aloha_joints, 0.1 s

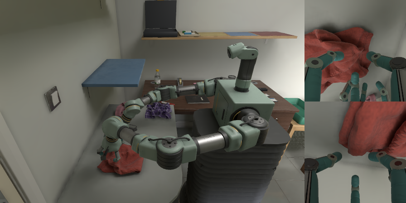R joints 80 7 -79 68 -148 81 136, 699 40 860, 52 21 -83, 4 96 27, 61, tips 0 -39 146, 33 19 146, -33 19 146. L joints 89 26 -89 63 -114 85 33, 680 149 864, 23 -22 -95, 93 35 14, 53, tips 0 34 146, 30 -18 147, -30 -17 146. Torso joints 270. Base. Camera 416 807 1543, 5 -88 -48, -100 -5 -2
[1.560, 0.446, -1.557, 1.108, -1.981, 1.485, 0.570, 0.37, 0.000, 0.034, 0.146, 0.030, -0.018, 0.147, -0.030, -0.017, 0.146, 1.401, 0.125, -1.373, 1.183, -2.577, 1.410, 2.374, 0.43, 0.000, -0.039, 0.146, 0.033, 0.019, 0.146, -0.033, 0.019, 0.146, 0.270, 0.000, 0.000, 0.000]

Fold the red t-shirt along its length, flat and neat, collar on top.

[1.570, 0.368, -1.611, 1.020, -2.014, 1.517, 0.558, 0.37, 0.000, 0.034, 0.146, 0.030, -0.018, 0.147, -0.030, -0.017, 0.146, 1.411, 0.081, -1.375, 1.082, -2.536, 1.401, 2.299, 0.43, 0.000, -0.039, 0.146, 0.033, 0.019, 0.146, -0.034, 0.019, 0.146, 0.270, 0.000, 0.000, 0.000]
